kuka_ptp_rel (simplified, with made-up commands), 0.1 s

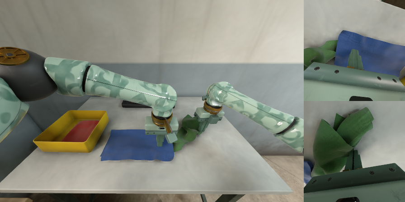R joints 89 43 -66 89 123 -123 -103, 588 -253 854, 1 7 -100, 14 -99 -7, 2. L joints 130 3 -114 91 140 -82 102, 486 -32 885, 0 1 -100, 0 100 1, 0. Torso joints 188. Base. Head 0 32. Camera 226 0 1242, 85 0 -52, 0 -100 0

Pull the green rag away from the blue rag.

R: GRIP(3.9)
L: PTP_REL {A1 -0.56, A2 -0.16, A3 -0.28, A4 0.08, A5 -0.78, A6 0.57, A7 0.11}
L: GRIP(0.5)
